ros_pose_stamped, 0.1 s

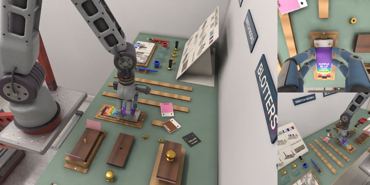R 631 129 895, 1 1 -100, 2 -100 -1, 43, tips 18 -30 146, 18 29 146, -18 29 146, -18 -29 147. Base. Camera 845 -433 1498, -22 73 -65, 96 29 0
pose: {position: {x: 0.6308, y: 0.1291, z: 0.8949}, orientation: {x: -1.000, y: -0.009, z: -0.005, w: 0.003}}
gripper: {position: 0.0429}
thumb: {thumb_x: 0.0184, thumb_y: -0.0296, thumb_z: 0.1464}
index: {index_x: 0.0184, index_y: 0.0294, index_z: 0.1463}
middle: {middle_x: -0.0184, middle_y: 0.0294, middle_z: 0.1464}
ring: {ring_x: -0.0184, ring_y: -0.0292, ring_z: 0.1466}
base: {forward: 0.0000, left: 0.0000, turn_left: 0.000}

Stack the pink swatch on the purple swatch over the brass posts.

pose: {position: {x: 0.6317, y: 0.1294, z: 0.9069}, orientation: {x: -1.000, y: 0.000, z: -0.005, w: 0.003}}
gripper: {position: 0.0431}
thumb: {thumb_x: 0.0184, thumb_y: -0.0295, thumb_z: 0.1465}
index: {index_x: 0.0184, index_y: 0.0289, index_z: 0.1463}
middle: {middle_x: -0.0184, middle_y: 0.0296, middle_z: 0.1464}
ring: {ring_x: -0.0184, ring_y: -0.0296, ring_z: 0.1467}
